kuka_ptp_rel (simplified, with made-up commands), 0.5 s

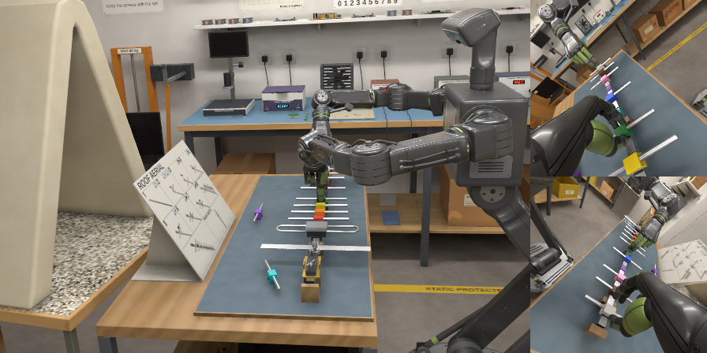R joints 77 63 -74 79 120 -83 -75, 471 -328 105, -2 1 -100, 1 100 1, 28, tips 15 25 124, 23 68 125, 6 68 125, -10 40 66, -21 39 60. L joints 84 26 -90 88 105 -55 -35, 472 -15 78, 0 0 -100, 1 100 0, 14, tips 15 -33 124, 23 -62 125, 6 -62 125, -10 -43 56, -22 -42 50. Torso joints 404. Base. Camera 379 1609 683, 15 -94 -31, -99 -14 -5

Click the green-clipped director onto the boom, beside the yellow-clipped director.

R: PTP_REL {A1 -0.01, A2 -0.26, A3 -0.03, A4 -0.48, A5 0.00, A6 -0.13, A7 -0.19}
R: GRIP(27.9)
L: PTP_REL {A1 -1.25, A2 -0.31, A3 -0.25, A4 -0.79, A5 -0.58, A6 0.64, A7 -0.80}
L: GRIP(0.3)
